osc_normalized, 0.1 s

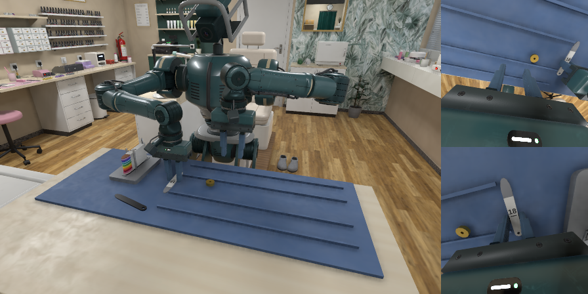R 468 -12 21, 0 0 -100, 0 -100 0, 22. L 458 170 128, 0 0 -100, -1 -100 0, 37. Base. Camera 1073 310 442, -87 -25 -43, -27 96 0

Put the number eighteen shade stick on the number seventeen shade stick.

[0.000, 0.000, 0.000, 0.000, 0.000, 0.000, 1.00, 0.000, 0.000, 0.000, 0.000, 0.000, 0.000, 0.33, 0.000, 0.000, 0.000]
